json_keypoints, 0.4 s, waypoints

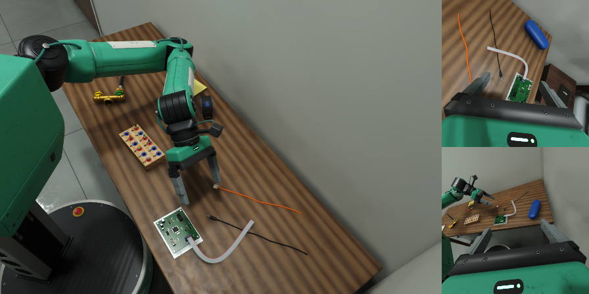R 454 -336 297, 43 74 -51, 78 -59 -20, 110. L 512 86 136, 39 -52 -76, -48 -82 31, 110. Camera 619 -308 834, -9 60 -79, 98 19 3
{"right": {"points": [402.3, -425.0, 358.6, 403.3, -297.3, 310.2, 504.9, -374.1, 284.3]}, "left": {"points": [466.1, 148.5, 227.7, 481.0, 33.1, 156.3, 543.9, 139.4, 115.9]}}

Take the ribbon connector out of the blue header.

{"right": {"points": [402.1, -425.3, 358.7, 403.1, -297.7, 310.3, 504.8, -374.5, 284.6]}, "left": {"points": [434.0, 67.8, 208.5, 429.3, -19.8, 104.0, 521.2, 72.1, 103.6]}}
